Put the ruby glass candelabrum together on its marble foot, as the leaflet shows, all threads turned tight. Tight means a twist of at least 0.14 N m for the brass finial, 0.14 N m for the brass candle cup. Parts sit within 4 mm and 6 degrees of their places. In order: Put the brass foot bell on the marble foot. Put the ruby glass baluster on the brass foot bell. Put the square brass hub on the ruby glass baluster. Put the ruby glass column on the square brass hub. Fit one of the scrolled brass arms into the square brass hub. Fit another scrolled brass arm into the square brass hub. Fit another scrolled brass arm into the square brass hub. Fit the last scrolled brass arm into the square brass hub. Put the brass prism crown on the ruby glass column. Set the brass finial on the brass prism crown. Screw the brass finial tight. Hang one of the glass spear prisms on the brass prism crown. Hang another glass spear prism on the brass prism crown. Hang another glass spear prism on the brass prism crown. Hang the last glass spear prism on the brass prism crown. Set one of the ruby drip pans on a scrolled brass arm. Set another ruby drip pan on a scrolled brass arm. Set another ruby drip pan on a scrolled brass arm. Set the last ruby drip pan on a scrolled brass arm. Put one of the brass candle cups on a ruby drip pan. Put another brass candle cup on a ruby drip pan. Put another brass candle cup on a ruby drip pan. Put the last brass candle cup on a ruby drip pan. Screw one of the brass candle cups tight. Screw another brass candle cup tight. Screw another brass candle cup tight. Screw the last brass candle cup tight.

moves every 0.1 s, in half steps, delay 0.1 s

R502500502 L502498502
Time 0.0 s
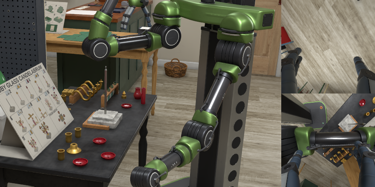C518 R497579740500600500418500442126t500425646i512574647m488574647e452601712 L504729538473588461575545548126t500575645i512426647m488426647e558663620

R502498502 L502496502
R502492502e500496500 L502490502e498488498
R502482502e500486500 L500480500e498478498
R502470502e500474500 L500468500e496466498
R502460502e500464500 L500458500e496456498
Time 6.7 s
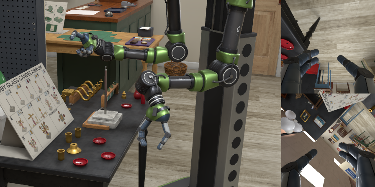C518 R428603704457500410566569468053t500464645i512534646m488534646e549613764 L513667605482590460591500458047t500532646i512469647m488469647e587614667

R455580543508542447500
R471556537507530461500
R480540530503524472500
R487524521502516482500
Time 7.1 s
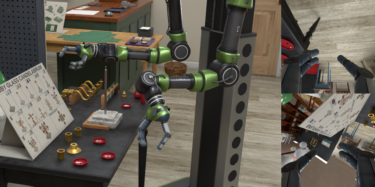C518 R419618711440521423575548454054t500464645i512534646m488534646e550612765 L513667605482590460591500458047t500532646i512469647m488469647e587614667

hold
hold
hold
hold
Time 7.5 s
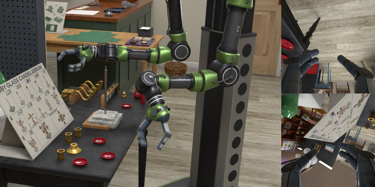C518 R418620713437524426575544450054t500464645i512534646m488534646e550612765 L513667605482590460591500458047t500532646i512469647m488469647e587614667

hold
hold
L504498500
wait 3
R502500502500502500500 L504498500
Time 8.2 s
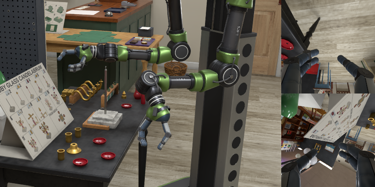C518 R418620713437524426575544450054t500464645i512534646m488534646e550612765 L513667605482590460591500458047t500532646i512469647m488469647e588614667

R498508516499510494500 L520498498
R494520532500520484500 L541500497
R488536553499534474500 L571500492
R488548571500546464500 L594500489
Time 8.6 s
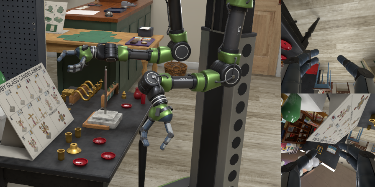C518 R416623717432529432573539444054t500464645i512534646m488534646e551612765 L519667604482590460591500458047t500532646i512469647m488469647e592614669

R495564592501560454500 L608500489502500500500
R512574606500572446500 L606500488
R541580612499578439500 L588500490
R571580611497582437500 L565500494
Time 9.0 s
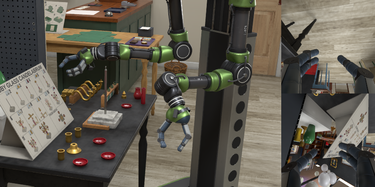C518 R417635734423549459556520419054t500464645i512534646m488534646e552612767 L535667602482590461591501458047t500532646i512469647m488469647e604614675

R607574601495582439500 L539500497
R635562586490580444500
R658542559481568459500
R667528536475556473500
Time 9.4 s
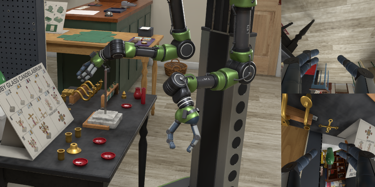C518 R436646749431571488519502402054t500464645i512534646m488534646e558610771 L540667602482590461591500458047t500532646i512469647m488469647e607613677

R648534529483548476500
R615546534495546471500
R578550535504540468500
R555544531508532469500
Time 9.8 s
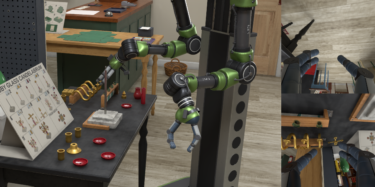C518 R458653755440580501492495400054t500464645i512534646m488534646e565607779 L540667602482590461591500458047t500532646i512469647m488469647e607613677

R532528520507520479500
hold
hold
hold
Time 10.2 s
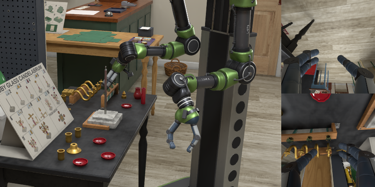C518 R462657757448585508483499401054t500464645i512534646m488534646e563608778 L540667602482590461591500458047t500532646i512469647m488469647e607613677

hold
hold
B501501498
B503503490
B506507479
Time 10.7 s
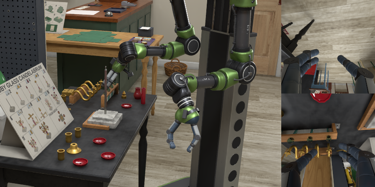C518 R462657758448585509483499401054t500464645i512534646m488534646e563608777 L540667602482590461591500458047t500532646i512469647m488469647e606613676

B509511467
B512515457
B515518447
B517521438
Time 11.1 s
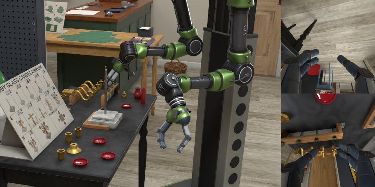C518 R465657763449585514473499404054t500464645i512534646m488534646e568608772 L527667601478590463586500449047t500532646i512469647m488469647e600613667

B520523430
B522524424
B523525420
R500500500 B524526418
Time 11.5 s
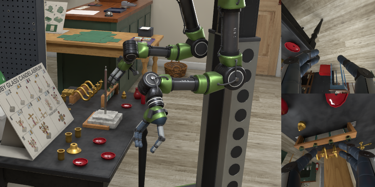C518 R473657773453585524454499411054t500464645i512534646m488534646e576608761 L500667602471590468574500433047t500532646i512469647m488469647e584613651

B524527416
B524527417
B523526419
B522525423
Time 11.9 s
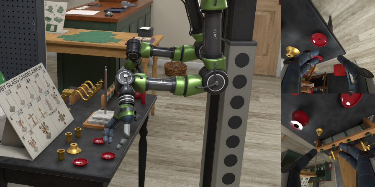C518 R485657783460585534434499425054t500464645i512534646m488534646e582608746 L470667609464590476556500417047t500532646i512469647m488469647e564613638

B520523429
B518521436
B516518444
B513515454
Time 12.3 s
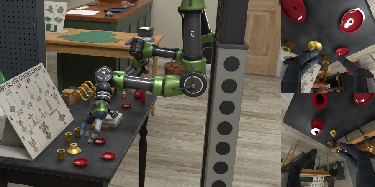C518 R496657789468585541421499439054t500464645i512534646m488534646e584608734 L448667621460590484538500408047t500532646i512469647m488469647e546613631

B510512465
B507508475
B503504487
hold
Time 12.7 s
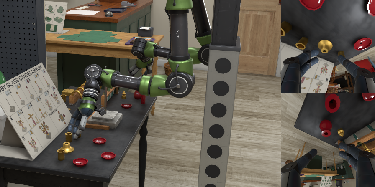C518 R501657791472585544415500447054t500464645i512534646m488534646e584608729 L437667629459590487529500404047t500532646i512469647m488469647e538613629

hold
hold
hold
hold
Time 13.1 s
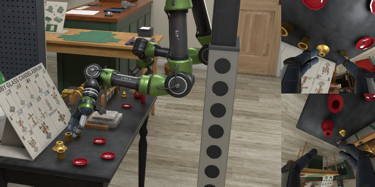C518 R502657791472585544415499447054t500464645i512534646m488534646e584608729 L438667629459590487529500404047t500532646i512469647m488469647e538613629

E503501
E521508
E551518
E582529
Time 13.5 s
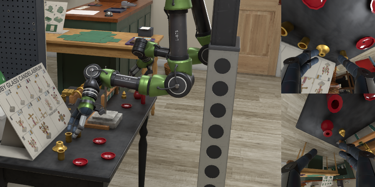C518 R501657791472585544415499447054t500464645i512534646m488534646e584608729 L438667629459590487529500404047t500532646i512469647m488469647e538613629

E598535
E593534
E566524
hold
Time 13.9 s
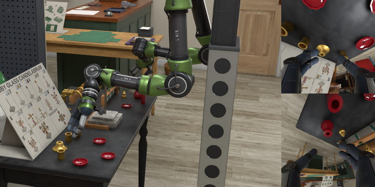C518 R501657791472585544415499447054t500464645i512534646m488534646e584608729 L438667629459590487529500404047t500532646i512469647m488469647e538613629

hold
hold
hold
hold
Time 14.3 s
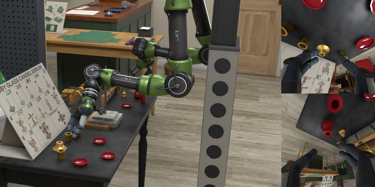C518 R501657791472585544415499447054t500464645i512534646m488534646e584608729 L438667629459590487529500404047t500532646i512469647m488469647e538613629

hold
L480500501t500497500i500503500m500503500
L455502502i500502500m500502500
L425506503t500489497i500508498m500508498
L412516502t500498500i500502500m500502500
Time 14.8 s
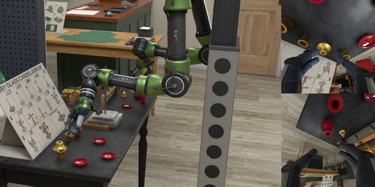C518 R502657791472585544415499447054t500464645i512534646m488534646e584608729 L432668629459590488529500404040t500529645i512471646m488471646e533614631

L429528502t500490497i500508498m500508498
L455536502t500502501i500500501m500500501
L484530500t500494499i500504499m500504499
Lt500504502i500498501m500498501
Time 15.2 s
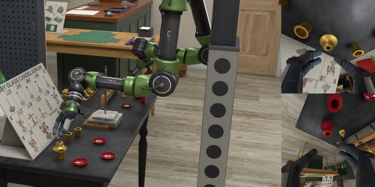C518 R501657791472585544415500447054t500464645i512534646m488534646e584608729 L422673630459590487529500404031t500524644i512476646m488476646e523614633

hold
hold
hold
L509510502
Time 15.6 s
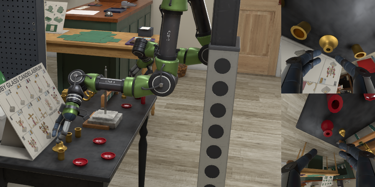C518 R501657791472585544415499447054t500464645i512534646m488534646e584608729 L422673629459590487529500404035t500527646i512475646m488475646e523614633

L515520505
L517530504498500500500
L511530502
L506522501
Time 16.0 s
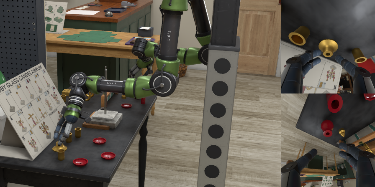C518 R501657791472585544415499447054t500464645i512534646m488534646e584608729 L424678630459590487529499404035t500527646i512475646m488475646e525614633

hold
hold
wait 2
Lt500491500i500508500m500508500
Lt500497499i500501500m500501500
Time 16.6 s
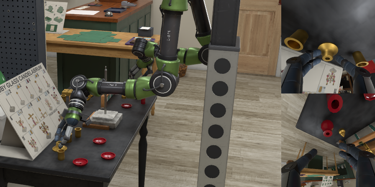C518 R501657791472585544415499447054t500464645i512534646m488534646e584608729 L424679630459590487529499404035t500527646i512475646m488475646e525614633

Lt500491497i500506498m500506498
Lt500495500i500505500m500505500
Lt500497501i500504501m500504501
Lt500504501m500498501
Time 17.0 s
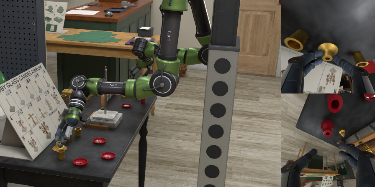C518 R501657791472585544415499447054t500464645i512534646m488534646e584608729 L424679630459590487529499404022t500519645i512480646m488480646e525614633

Lt500498499i500501499m500502499
Lt500489495i500507497m500508497
Lt500480492i500513495m500514495
Lt500480491i500515494m500516494
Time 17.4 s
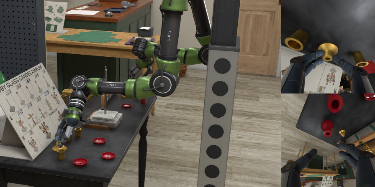C518 R501657791472585544415499447054t500464645i512534646m488534646e584608729 L424679630459590487529499404019t500517644i512482646m488481646e525614633

L500488500t500482492
L500468502500502500500t500483493i500514495m500516494
L505440511501512496500
L515414527504530489500
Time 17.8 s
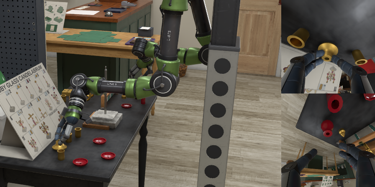C518 R501657791472585544415500447054t500464645i512534646m488534646e584608729 L424675631459590488528499404017t500516643i512483645m488481646e525614633

L525398547504546481500
L533392564507558476500
L539392577508562473500
L542396585509564475500
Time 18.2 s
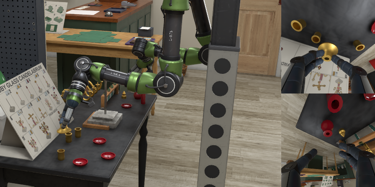C518 R501657791472585544415499447054t500464645i512534646m488534646e584608729 L429658640469595501499501400017t500516643i512483645m488481646e529614632

L545398588511566475500
L546402592511566477500
L546404592511566479500
L547406594512568483500
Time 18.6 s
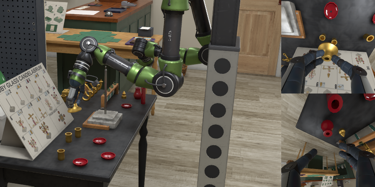C518 R501657791472585544415500447054t500464645i512534646m488534646e584608729 L437642655485598515464509407017t500516643i512483645m488481646e527614632

L547404594515570484500
L549406595516574488500
L549408595519576492500
L551410595520580497500
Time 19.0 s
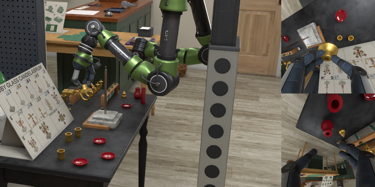C518 R501657791472585544415499447054t500464645i512534646m488534646e584608729 L445627671501597526431519430017t500516643i512483646m488481646e522614635

L550416593521582503500
L550422589523584509500
L549432585524582515500
L546442582525582519500
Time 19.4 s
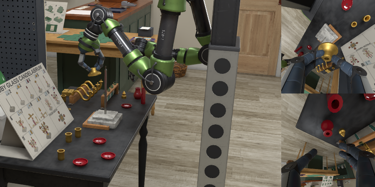C518 R501657791472585544415499447054t500464645i512534646m488534646e584608729 L453614686511593534407522472017t500516643i512483646m488481646e519614638

L547456577526582523500
L545470572524582525500
L544482564520576526500
L539494553516564525500
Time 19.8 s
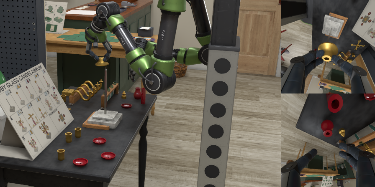C518 R501657791472585544415499447054t500464645i512534646m488534646e584608729 L460608699516591539402509519017t500516643i512483646m488481646e520614637

L529502538513546520500
L518504523509526510500
hold
hold
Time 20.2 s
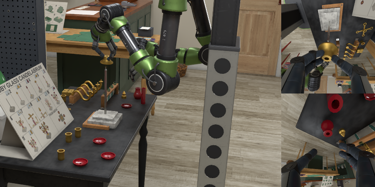C518 R501657791472585544415499447054t500464645i512534646m488534646e584608729 L464608704516590540408499539017t500516643i512483646m488481646e523614635

Lt500485494m500517493
hold
L501500498
L498508490495500495500
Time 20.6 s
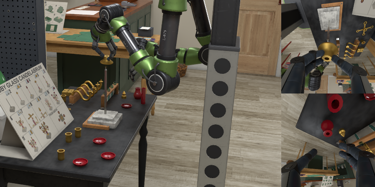C518 R501657791472585544415499447054t500464645i512534646m488534646e584608729 L464608704517590540408499539017t500516644i512483645m488482646e523614635

L494516485491502488500
L492524485489502488500
L494528491
L499532494
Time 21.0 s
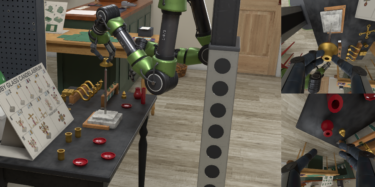C518 R501657791472585544415499447054t500464645i512534646m488534646e584608729 L463612702522591536408506540017t500516644i512483645m488482646e521614636

L501536498
L503546497
L502562500500498500500
L502582500
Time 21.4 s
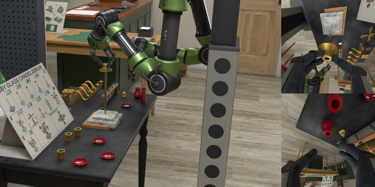C518 R501657791472585544415499447054t500464645i512534646m488534646e584608729 L463619702522591535408507540017t500516644i512483645m488482646e526614633

L502598500
L500608500
L502612500
L502612500
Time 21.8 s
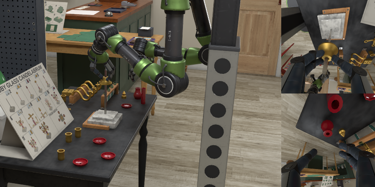C518 R501657791472585544415499447054t500464645i512534646m488534646e584608729 L463636702522591535408507539017t500516644i512483645m488482646e532614628

L502612500
L502612500
L500610500
L500598500
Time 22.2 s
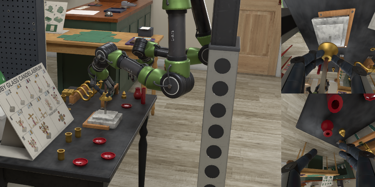C518 R501657791472585544415499447054t500464645i512534646m488534646e584608729 L463655702522591535408507539017t500516644i512483646m488482646e536613626

L500582500
L502560500
L502544500
L502526500
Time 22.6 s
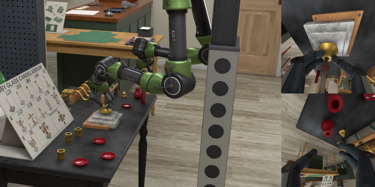C518 R501657791472585544415499447054t500464645i512534646m488534646e584608729 L463667702522591536408507539017t500516644i512483646m488482646e537613625

hold
hold
hold
R501518498
R503536495
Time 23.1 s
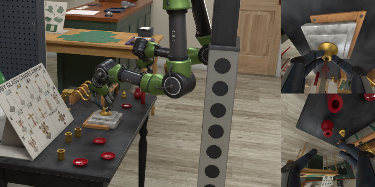C518 R502657791472585544415499447054t500464645i512534646m488534646e584608729 L463668702522591536408507539017t500516644i512483645m488482645e537613625

R504552491
R504558491
R504562491
R503562493500500498500
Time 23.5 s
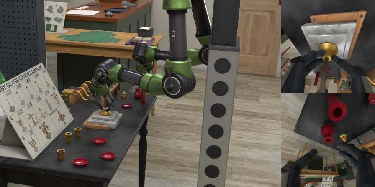C518 R502665790472585544415500447054t500464645i512534646m488534646e584608730 L463668702522591536408507539017t500516644i512483645m488482645e537613625

R501560496
R501558498
R501552498
R502544500
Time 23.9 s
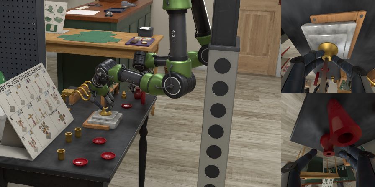C518 R502675789473585544415500447054t500464645i512534646m488534646e583608731 L463668702522591536408507539017t500516644i512483645m488482645e537613625

R500528500
hold
hold
hold
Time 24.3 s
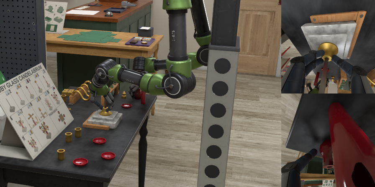C518 R502680789472585544415500447054t500464645i512534646m488534646e582609731 L463668702522591536408507539017t500516644i512483645m488482645e537613625

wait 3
R501498498
hold
hold
R502500500
hold
hold
Rt500508500i500492500m500492500 Lt500492498i500507498m500509497
Rt500502500i500499500m500499500 Lt500499500i500501500m500501500
Rt500509498i500493499m500493499 Lt500501500i500499500m500499500
